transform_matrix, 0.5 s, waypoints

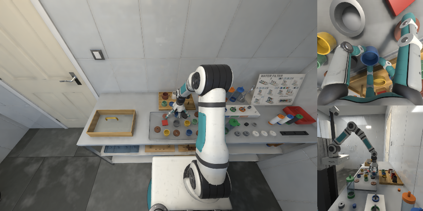R 568 12 37, -1 0 -100, 100 6 -1, 42, tips 0 -29 146, 100 -32 140, 17 23 146, -17 23 146, -101 -33 139. Base. Camera 20 186 820, 64 -1 -77, -1 -100 0
matrix: -0.057 0.998 -0.005 0.568 0.998 0.057 0.001 0.012 0.001 -0.005 -1.000 0.037; gripper: 0.042; thumb: 0.000 -0.029 0.146; index: 0.100 -0.032 0.140; middle: 0.017 0.023 0.146; ring: -0.017 0.023 0.146; little: -0.101 -0.033 0.139
base: 0.000 0.000 0.000

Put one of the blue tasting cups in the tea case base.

matrix: -0.119 0.993 0.000 0.638 0.993 0.119 -0.001 0.030 -0.001 0.000 -1.000 0.072; gripper: 0.027; thumb: 0.000 -0.015 0.139; index: 0.094 -0.031 0.143; middle: 0.009 0.012 0.141; ring: -0.009 0.013 0.140; little: -0.100 -0.032 0.140
